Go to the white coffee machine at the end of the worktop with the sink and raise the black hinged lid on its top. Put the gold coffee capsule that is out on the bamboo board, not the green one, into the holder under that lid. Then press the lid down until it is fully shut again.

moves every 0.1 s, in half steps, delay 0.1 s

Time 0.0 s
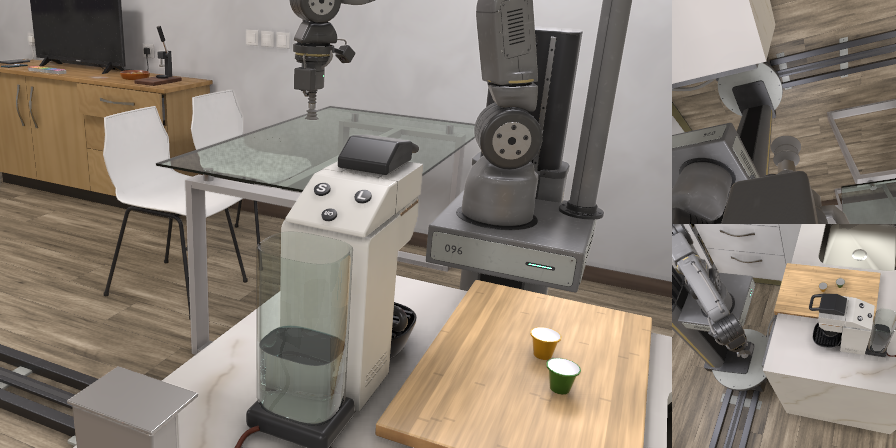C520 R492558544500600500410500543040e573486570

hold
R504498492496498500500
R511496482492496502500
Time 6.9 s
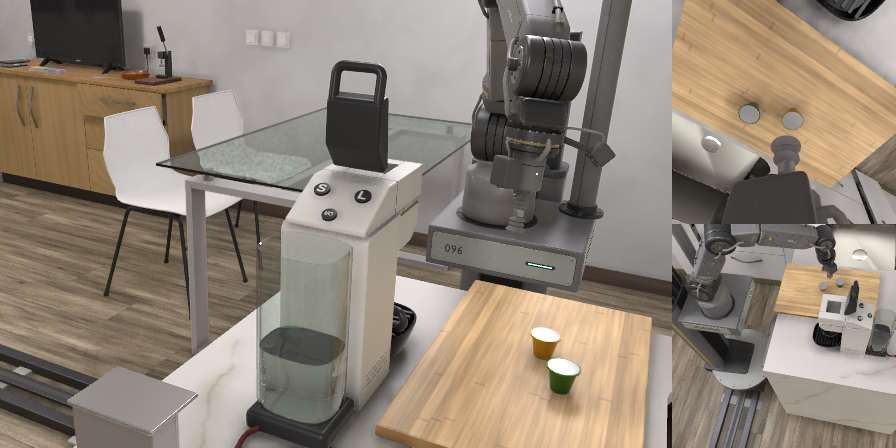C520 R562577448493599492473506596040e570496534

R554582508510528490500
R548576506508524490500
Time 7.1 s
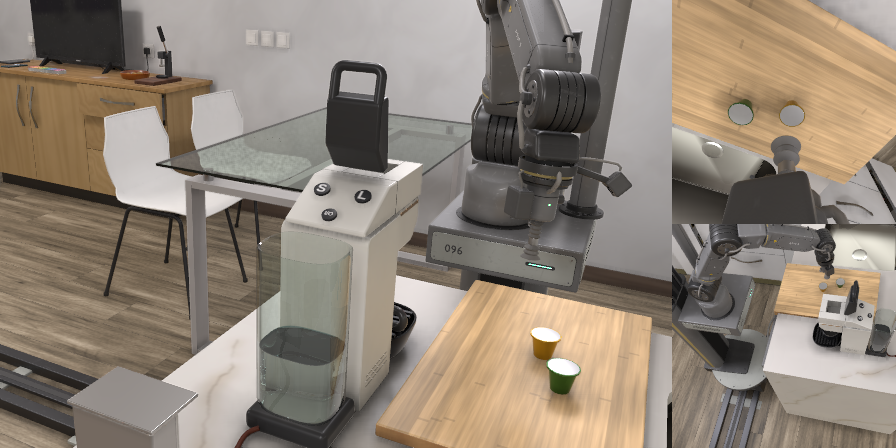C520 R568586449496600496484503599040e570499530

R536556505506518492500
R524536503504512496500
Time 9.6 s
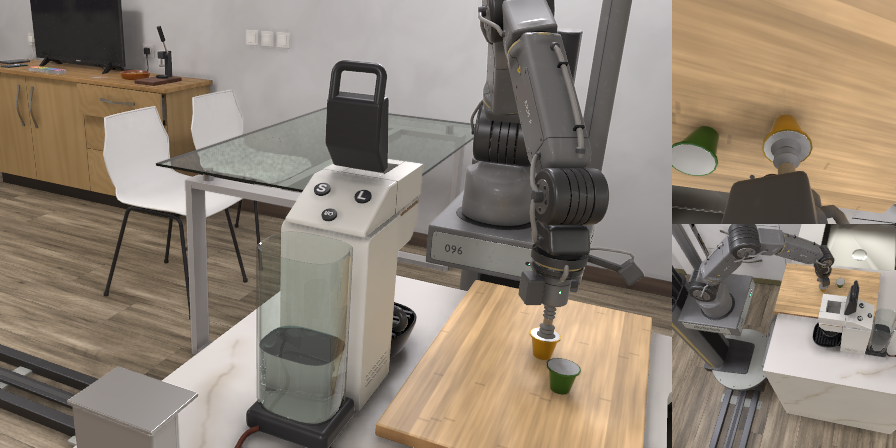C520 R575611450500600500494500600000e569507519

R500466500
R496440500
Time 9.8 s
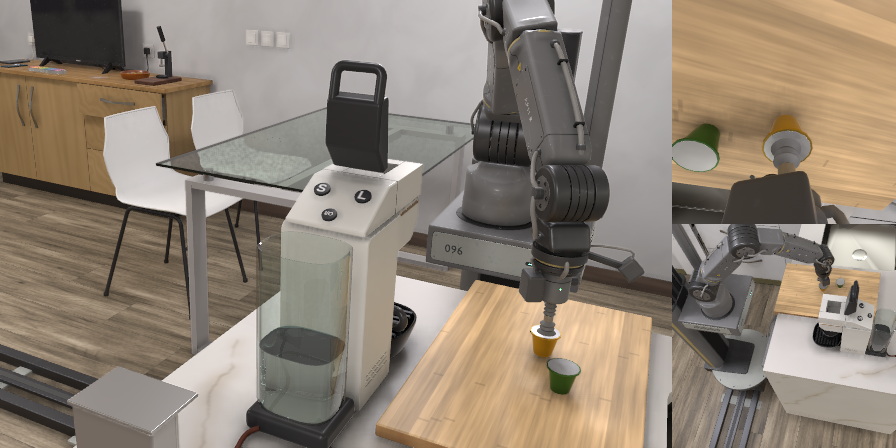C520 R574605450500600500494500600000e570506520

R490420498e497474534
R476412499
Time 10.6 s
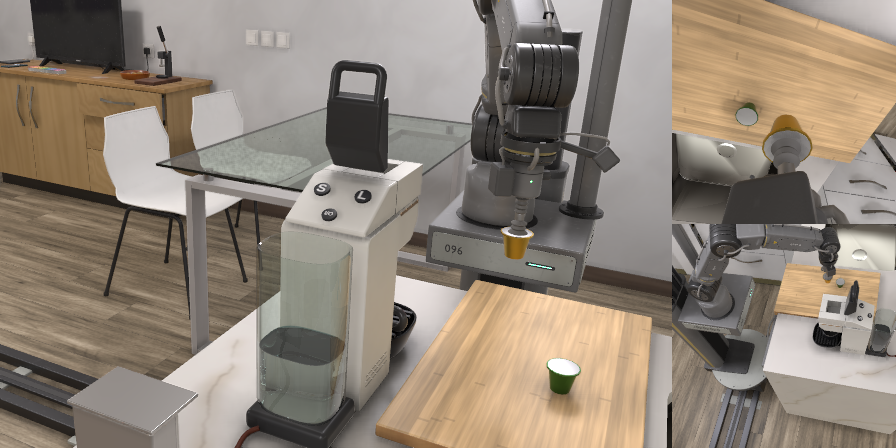C520 R557569449500600500494500600000e568497533

R444418496
R442418496
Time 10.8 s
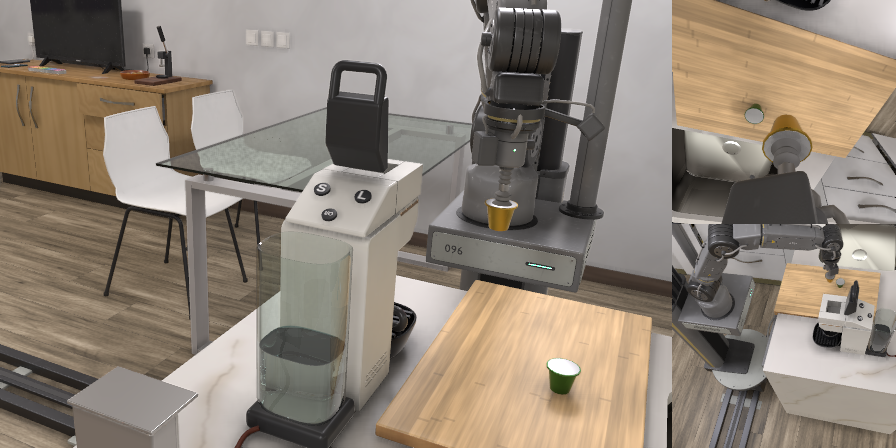C520 R551560449500600500494500600000e567497534

R440420498
R434430505
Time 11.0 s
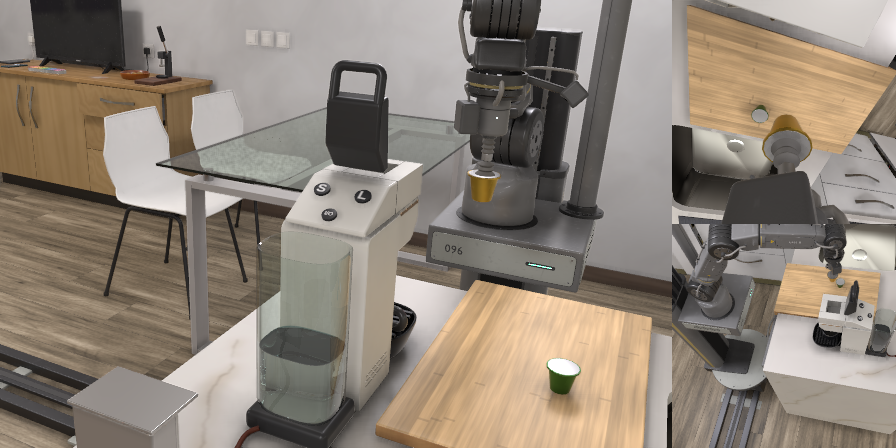C520 R544550448500600500494500600000e565498533

R426444511
R423466517
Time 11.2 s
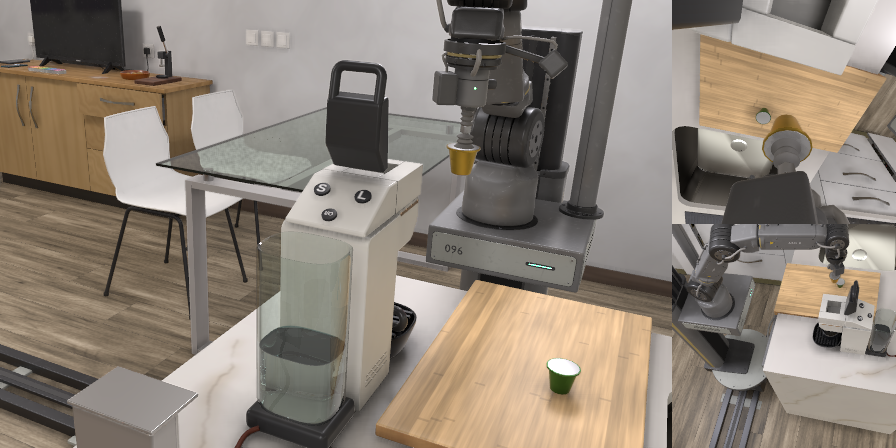C520 R534543450500600500494500600000e563499533

R421486523
R423502529e466508509
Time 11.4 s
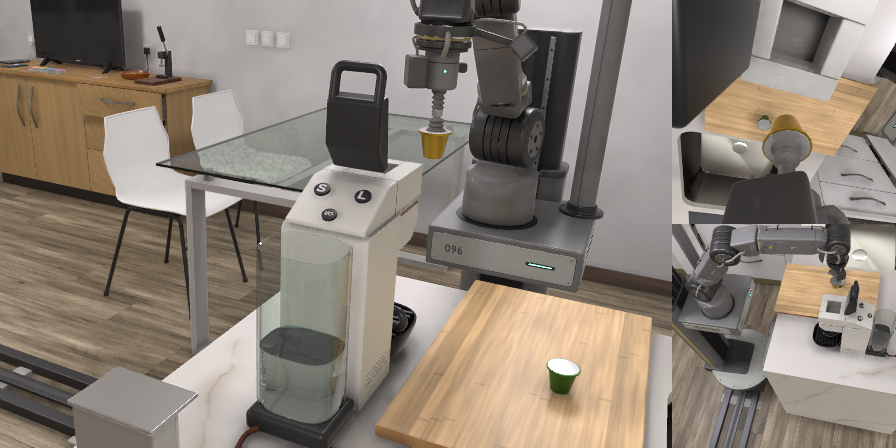C520 R527542452500600500494500600000e560500533

R427510531
R443512524
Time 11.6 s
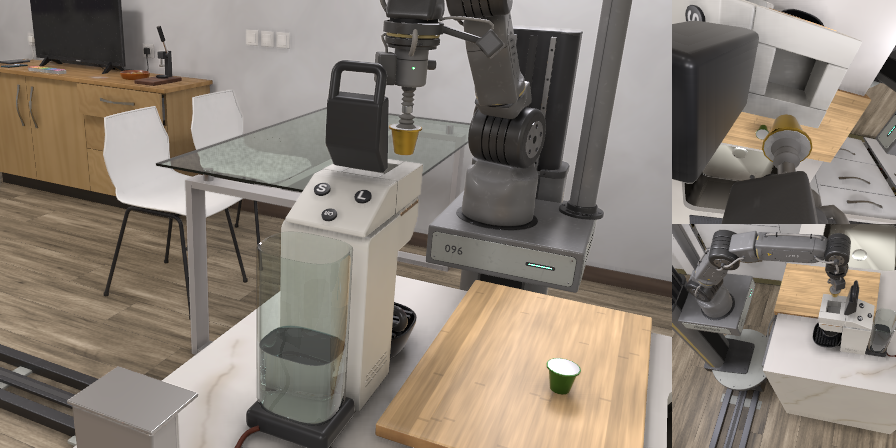C520 R517543456500600500494500600000e556501535

R465508515
R482504507
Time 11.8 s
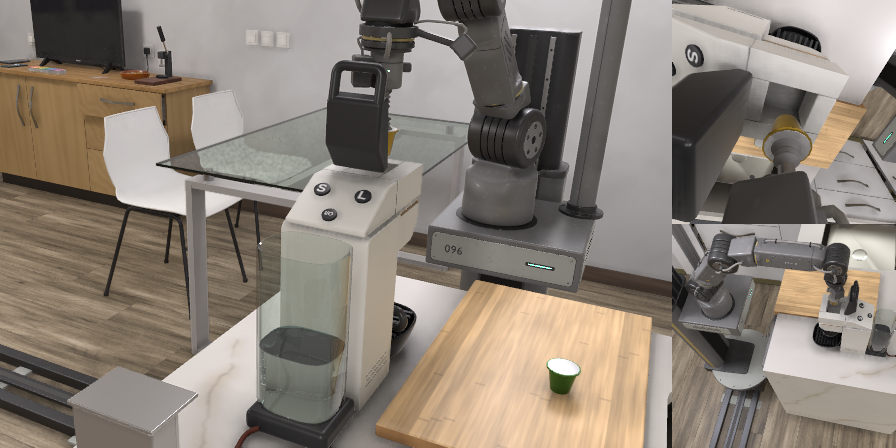C520 R514544458500600500494500600000e554501535

hold
R500500500
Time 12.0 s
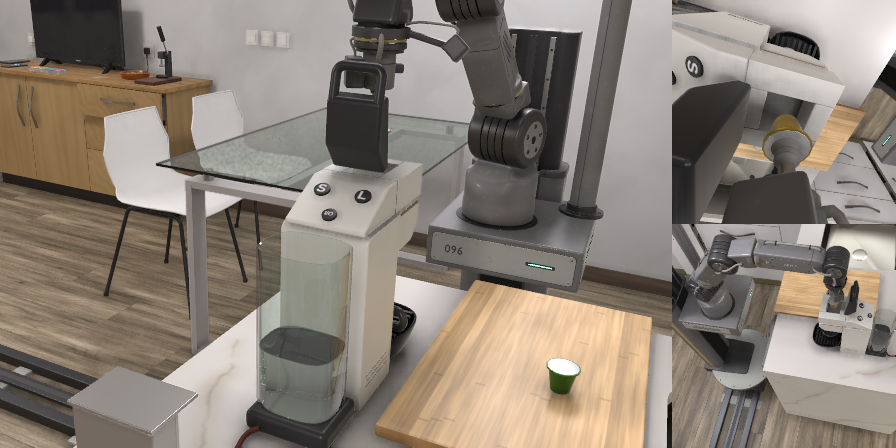C520 R514544458500600500494500600000e554501535

hold
R502502500
R502514498
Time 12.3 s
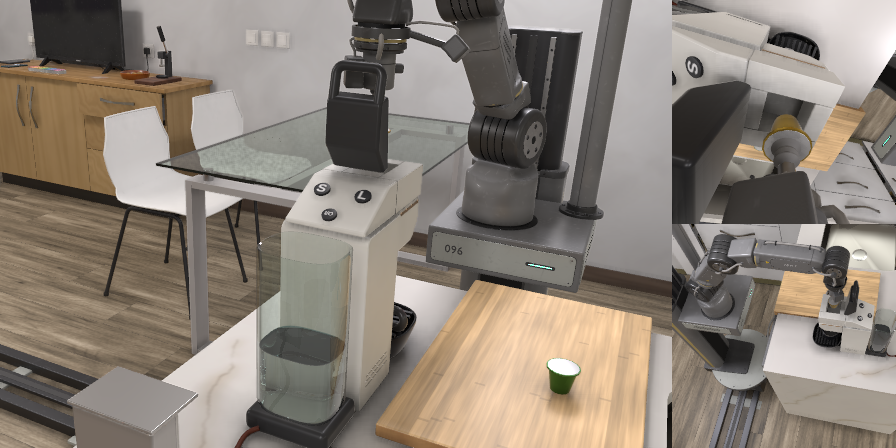C520 R514544458500600500494500600000e554501535

R502526498
R502534500
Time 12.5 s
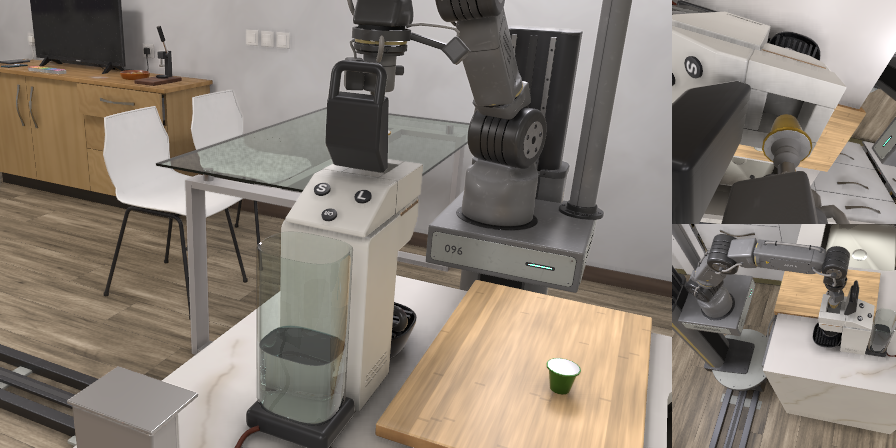C520 R514546458500600500494500600000e554501535

R500534500
R500534500
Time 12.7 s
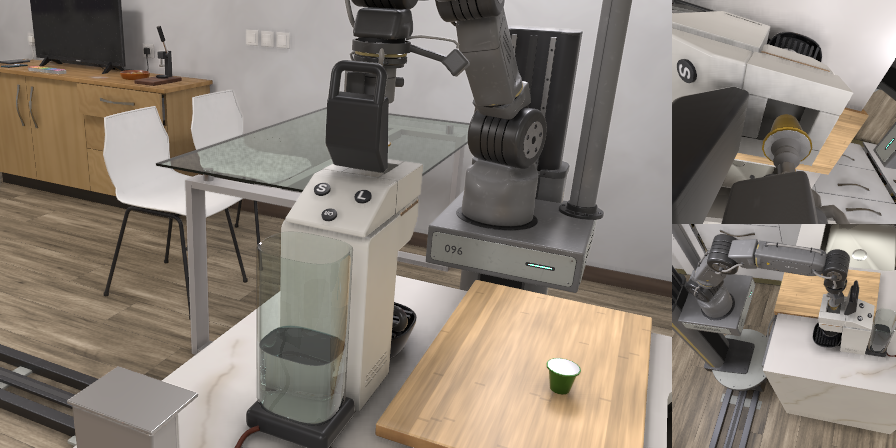C520 R514550458500600500494500600000e554501535

R500534500
R500530500
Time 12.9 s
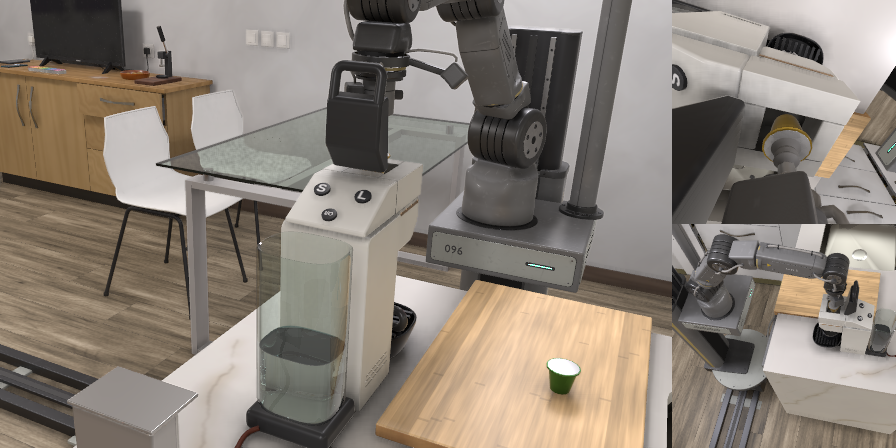C520 R514554458500600500494500600000e554501535

R500524500
R500514500
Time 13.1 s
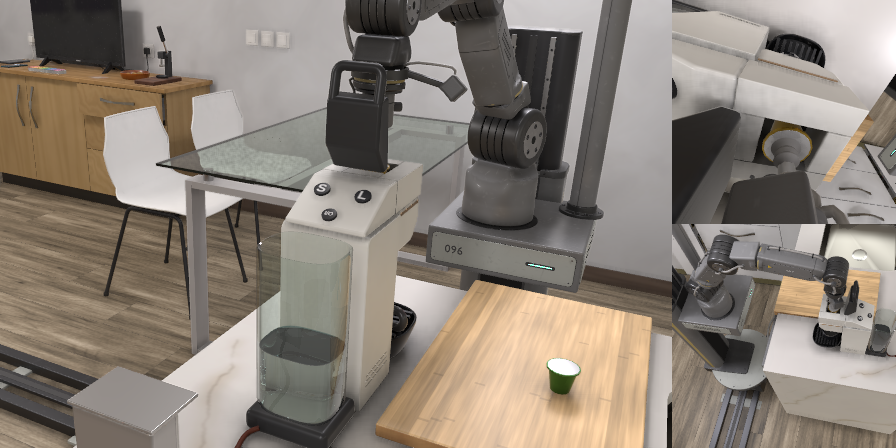C520 R514558458500600500494500600000e554502535

R500504500500500500530
hold
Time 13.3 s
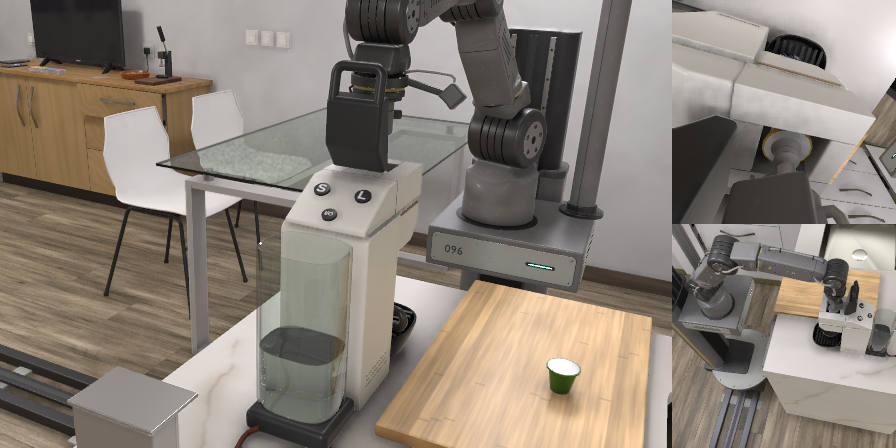C520 R514558458500600500494500600000e554502535

hold
hold
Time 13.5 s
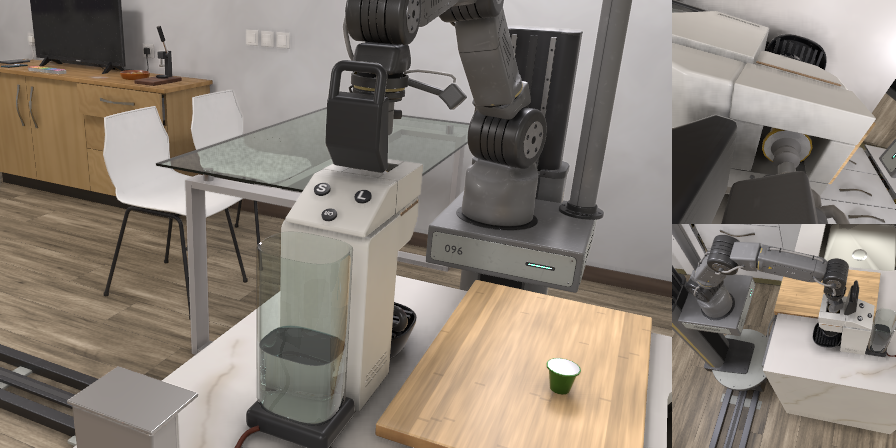C520 R514558458500600500494500600000e554502535

hold
hold
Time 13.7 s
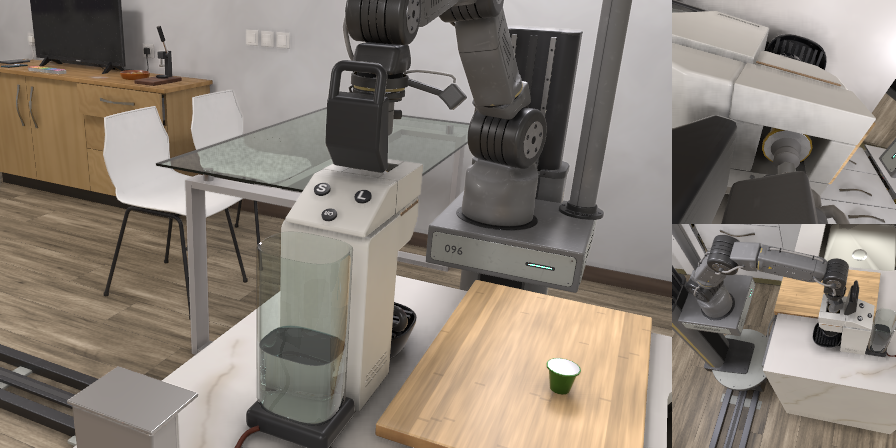C520 R514558458500600500494500600040e554502535

hold
hold
R500488500
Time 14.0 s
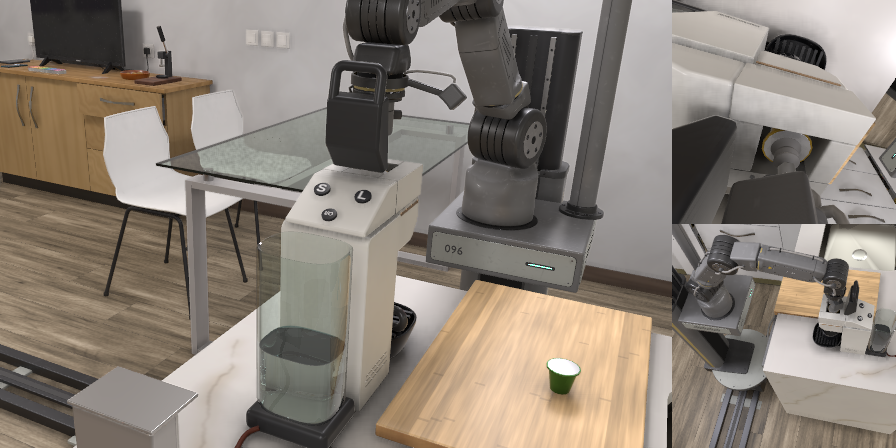C520 R514558458500600500494500600040e554502535

R500470500
R502448498498500500500
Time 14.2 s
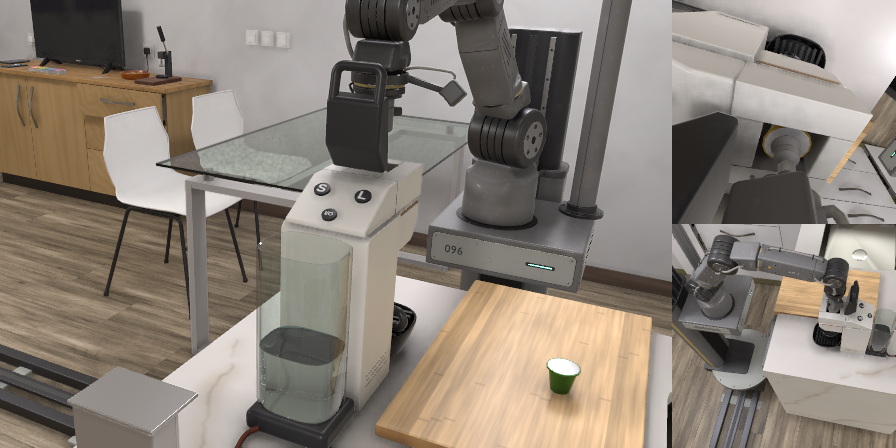C520 R514555458500600500494500600040e554501535

R508432496494500502500
R519428485486500507500
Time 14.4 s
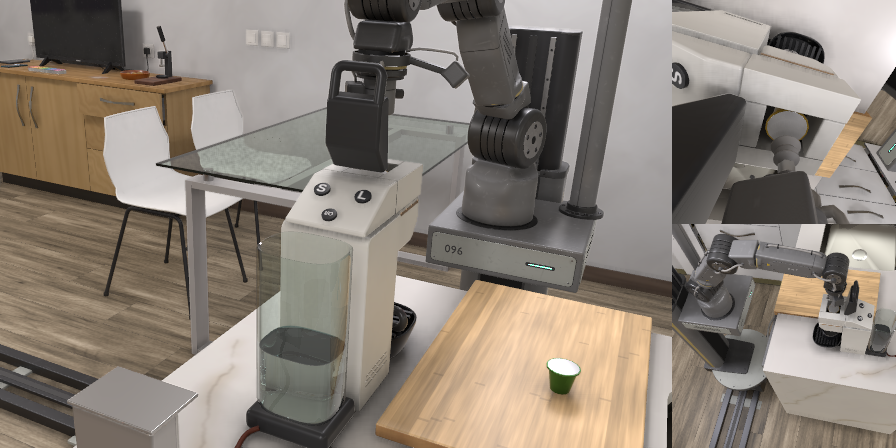C520 R515548457499600498494502600040e555500536

R531432473476500511500
R535436465472500513500
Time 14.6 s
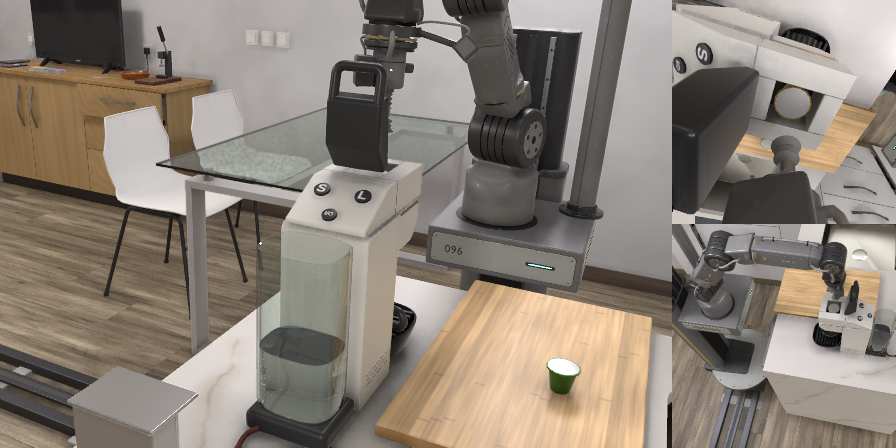C520 R519538453494599487493513599040e558498538

R532440459471500515500
R520448447471500515500
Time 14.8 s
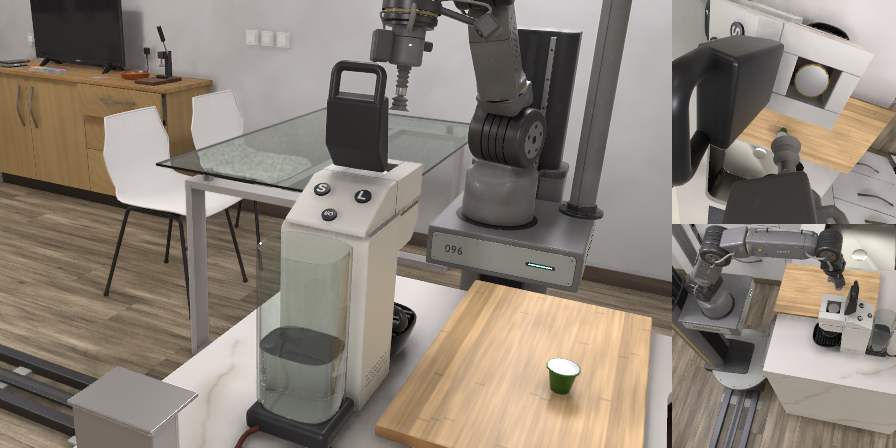C520 R522532448488596476492524597040e562496540

R505456436474500513500
R489466430476500511500
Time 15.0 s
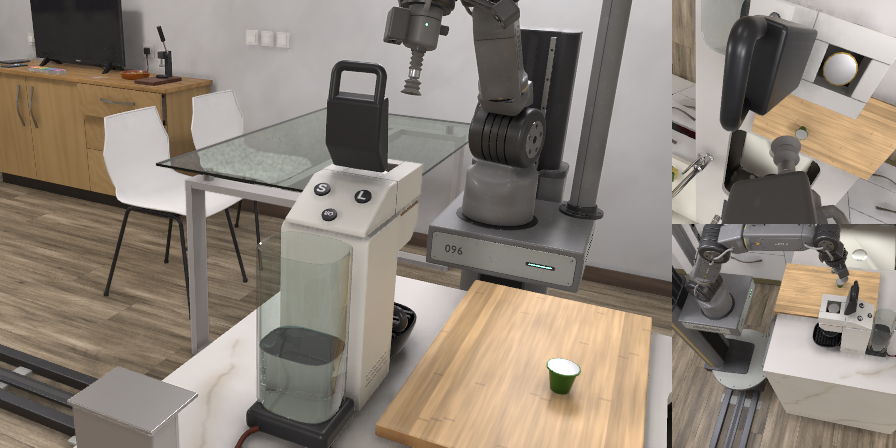C520 R522528443484594469491530595040e562497538

R477474435478498511500
R462482461484500507500
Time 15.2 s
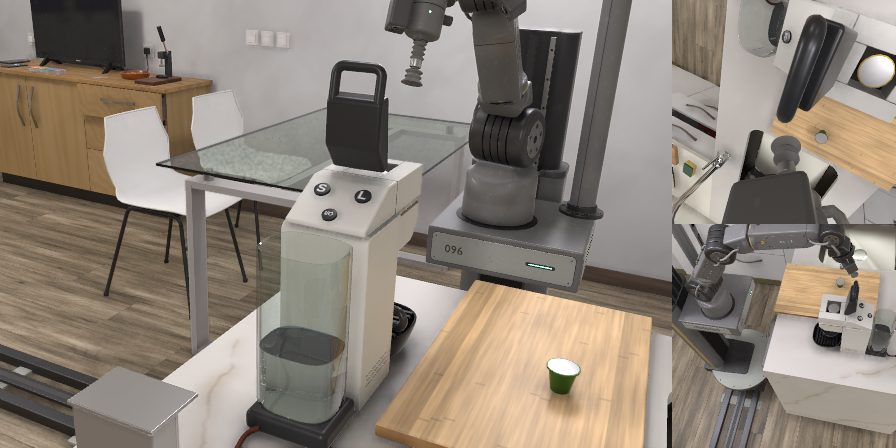C520 R520525435481590461489537592040e561499534

R449492488492500504500
R450496504496500502500
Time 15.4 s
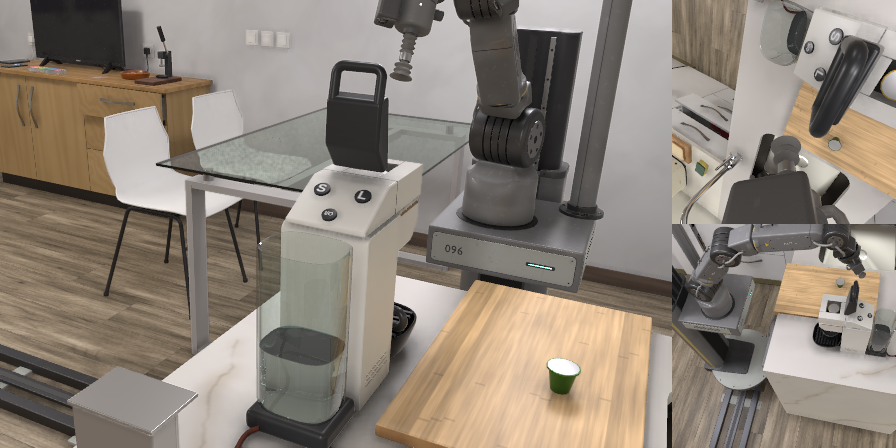C520 R515524434479589459489540591040e559501532

R464500509
R482500507
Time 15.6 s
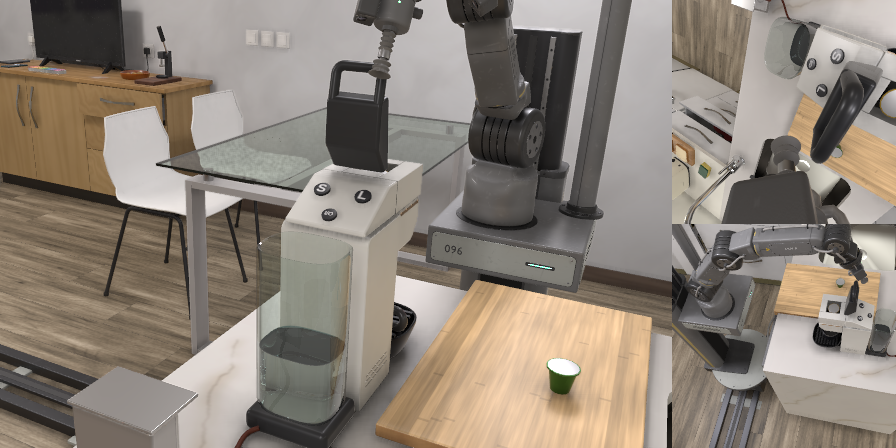C520 R510524435479588458489541591040e557502532

hold
hold
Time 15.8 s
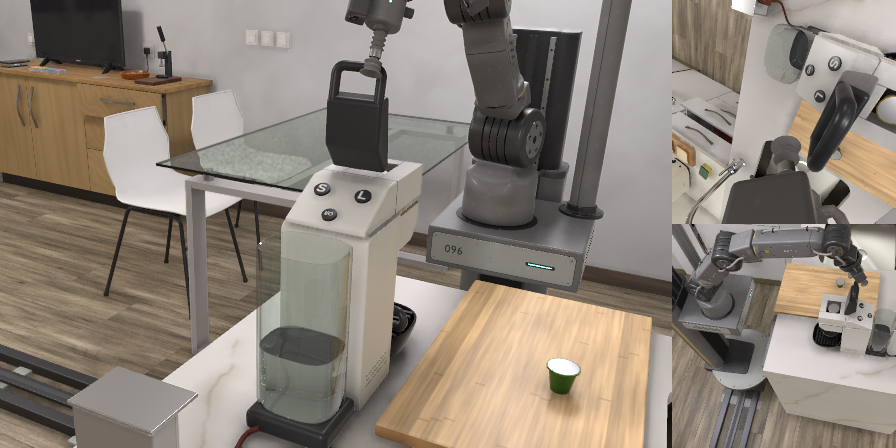C520 R510524435479588458489541591040e557502532

hold
R507498516
R515496531502500500500
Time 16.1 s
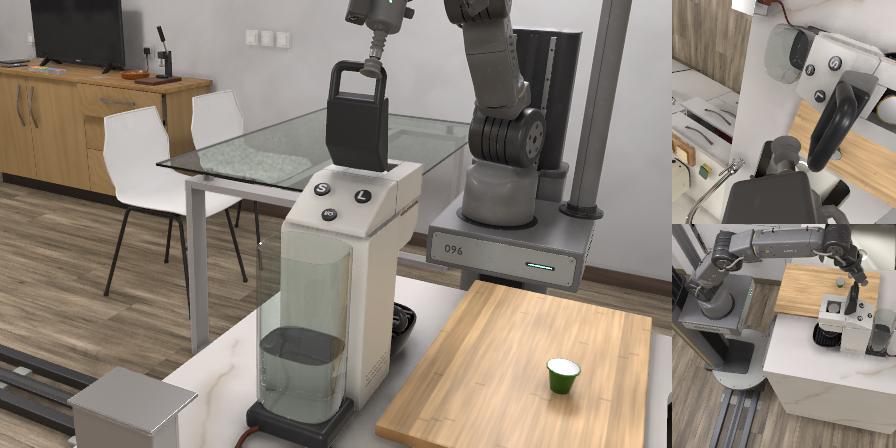C520 R510524435479588458489541591040e558501534

R524496549506500498500
R530502559512500494500
